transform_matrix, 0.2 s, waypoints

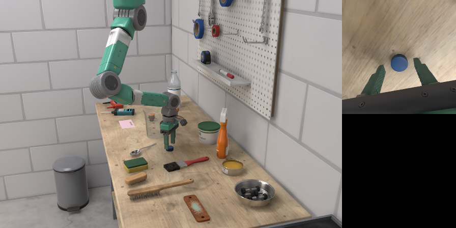R -96 -151 32, 0 0 -100, -77 64 0, 62. Base. Camera -1664 247 783, 91 -24 -35, -25 -97 -1
matrix: -0.640 -0.769 0.000 -0.096 -0.769 0.640 0.005 -0.151 -0.004 0.003 -1.000 0.032; gripper: 0.062
base: 0.000 0.000 0.000

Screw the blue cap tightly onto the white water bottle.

matrix: -0.640 -0.768 -0.001 -0.097 -0.768 0.640 0.003 -0.151 -0.002 0.003 -1.000 0.015
